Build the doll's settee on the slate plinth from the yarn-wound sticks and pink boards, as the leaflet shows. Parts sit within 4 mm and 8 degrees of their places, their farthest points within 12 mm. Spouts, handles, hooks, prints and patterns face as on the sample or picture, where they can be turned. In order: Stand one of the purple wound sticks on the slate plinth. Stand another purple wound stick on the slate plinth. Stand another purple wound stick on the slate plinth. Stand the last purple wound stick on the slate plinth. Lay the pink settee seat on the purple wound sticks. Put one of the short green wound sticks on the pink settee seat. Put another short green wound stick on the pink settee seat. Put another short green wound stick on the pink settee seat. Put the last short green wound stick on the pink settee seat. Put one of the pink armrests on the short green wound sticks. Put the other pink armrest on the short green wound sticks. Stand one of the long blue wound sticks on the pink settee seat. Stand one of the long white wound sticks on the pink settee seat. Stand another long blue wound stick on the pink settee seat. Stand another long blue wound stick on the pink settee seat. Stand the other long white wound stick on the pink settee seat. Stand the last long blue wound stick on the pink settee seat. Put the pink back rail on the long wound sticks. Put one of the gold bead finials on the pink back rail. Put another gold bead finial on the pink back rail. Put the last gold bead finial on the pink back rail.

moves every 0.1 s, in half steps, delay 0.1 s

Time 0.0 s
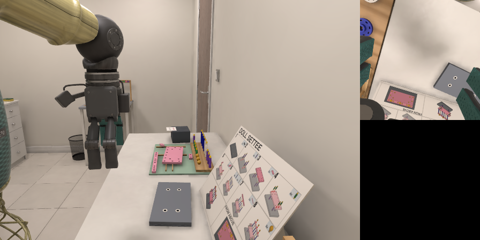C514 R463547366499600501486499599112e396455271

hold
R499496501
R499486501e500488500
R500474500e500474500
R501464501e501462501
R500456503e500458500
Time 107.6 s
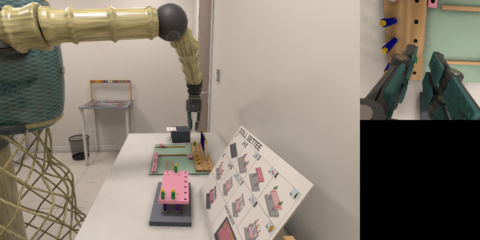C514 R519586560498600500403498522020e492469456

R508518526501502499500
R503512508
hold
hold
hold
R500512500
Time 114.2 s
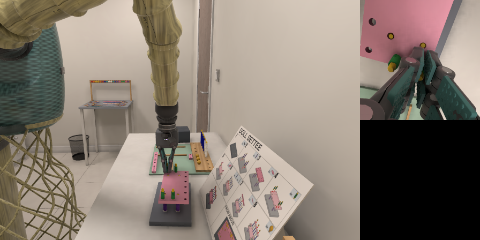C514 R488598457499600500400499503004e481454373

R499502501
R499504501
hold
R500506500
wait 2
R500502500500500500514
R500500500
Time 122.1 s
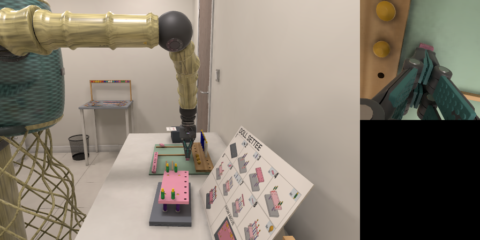C514 R509614529499600501400499503000e495478438

R488504495e500498497
R488502495e503498494
R490502496e500500497
R490502496e500498497
R490502496e500500497
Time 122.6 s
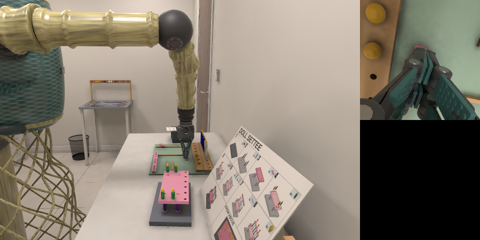C514 R507614528500600501400500503000e495477437

R496502499e501502499
hold
R500494500
R497486500500500500529
R501480501
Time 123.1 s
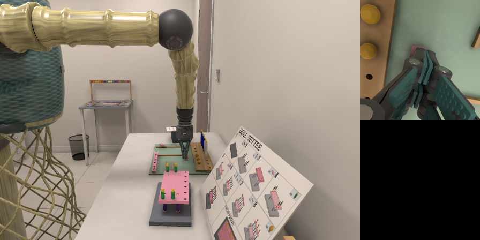C514 R506613527499600500400499503000e495477436

R503484503
R501490501
hold
hold
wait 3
R506506503
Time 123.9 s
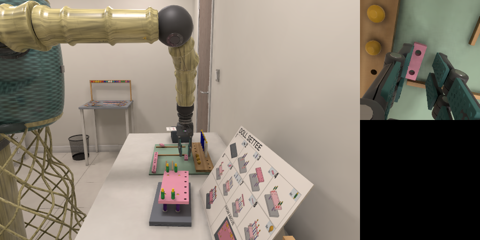C514 R506610528499600501400499503029e495475436

R512512505
R509516505
R503518503
R500518500
R500514500
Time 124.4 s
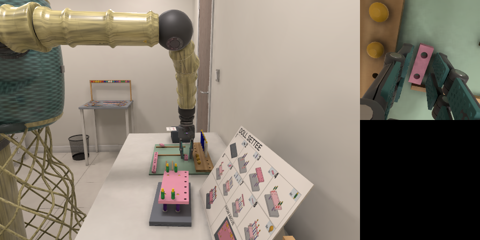C514 R508614528499600500400499503029e495477438

hold
hold
R499498501500500500471
hold
hold
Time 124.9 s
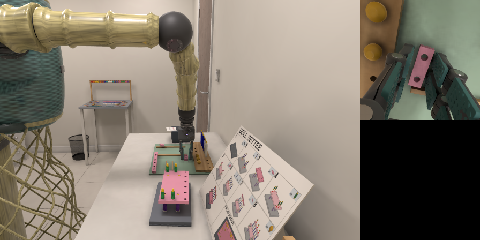C514 R508615528499600501400499503019e495478438

hold
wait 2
R500486497500502500500
R500470492500504500500e500478482
R504458469500514500500e501466460
R505458440500524500500e500460443
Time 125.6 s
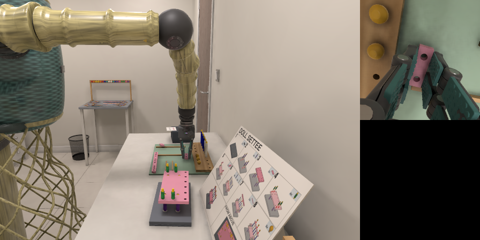C514 R508612528499600501400499505017e495476437

R509460419500532500500e498456425
R505468405499536501500e494460417
R503470401499536501500e491462414
R502472402499536501500e487462413
R499470402499536501500e484468413
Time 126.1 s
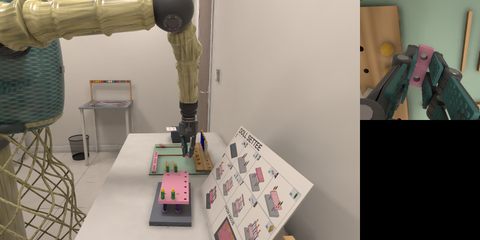C514 R510603506500600501405499533017e495465417

R496470402499536501500e480468412
R494470403500536500500e476466413
R491472403500536500500e471468412
R488470406499536501500e469472415
R485472406499536501500e464474414
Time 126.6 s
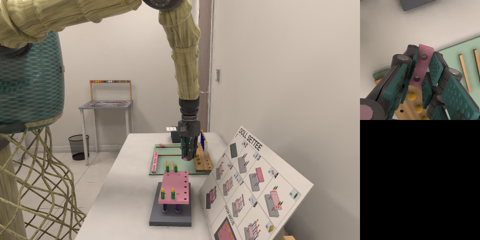C514 R510595480500600501422499562017e489456393

R485472406499536501500e460474413
R482470406499536501500e456476414
R478470405497536500500e450478412
R475470408499536499500e444482409
R473470408500536500500e439488407
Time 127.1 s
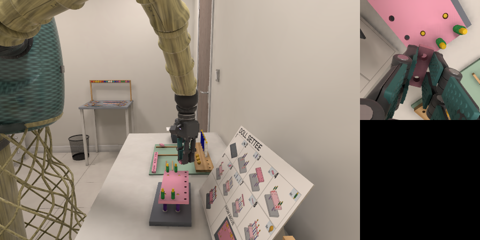C514 R506587454500600501447499585017e478449368

R471472407499536501500e434490408
R468474407499536501500e427494407
R467476408499536501500e422500408
R464484408499536501500e419510411
R461498411499534501500e419522416
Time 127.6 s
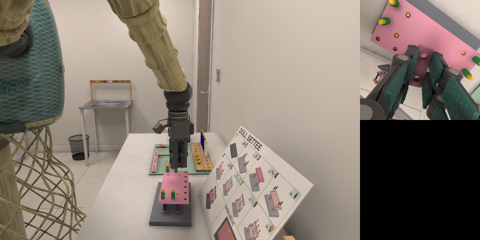C514 R498580428500600501478499598017e459447342

R469522429497530500500e443528441
R479540452497526500500
R490544475499516501500
R497534494
R499518501
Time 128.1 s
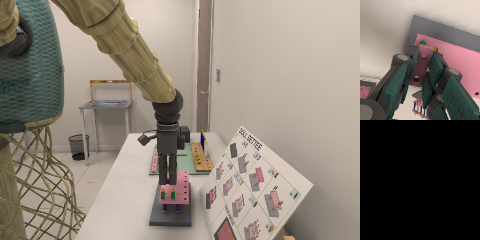C514 R492586412499600501504499600017e447454328

hold
hold
hold
R500502500
R500506500
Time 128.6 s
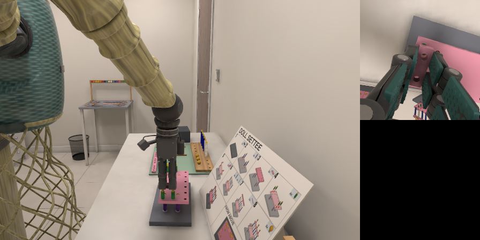C514 R491588412499600501504499600017e448454329

R500506500
R500504503
R500504503
R500504503499500499500
R499504504493500499500
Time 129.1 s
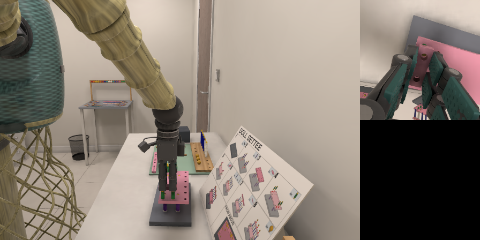C514 R492590412499600500504500600017e449455330

R500502508486500501500
R501504511483500501500
R501504511484500499500
R500504506492500500500
hold
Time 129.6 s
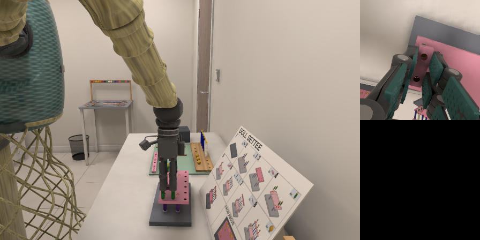C514 R492590414499599490504511599017e457451338

hold
hold
hold
R499506501
R499508499
